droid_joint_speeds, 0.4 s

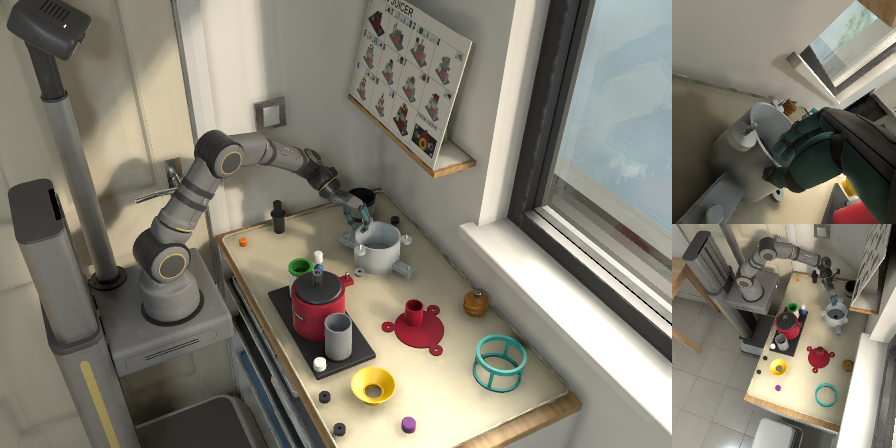R joints -11 35 8 92 -69 64 117, 573 10 94, 14 -25 -96, 48 -83 29, 18, tips 13 24 105, 18 55 105, 4 54 105. Torso joints 494. Base. Camera -82 -1178 1177, 35 70 -62, 90 -45 0

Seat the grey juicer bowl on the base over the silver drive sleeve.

[-0.01, 0.04, -0.01, 0.00, -0.02, -0.02, 0.04, 0.77, 0.000, 0.000, 0.000, 0.000, 0.000, 0.000, 0.000, 0.000, 0.000, 0.000, 0.000, 0.000, 0.000]
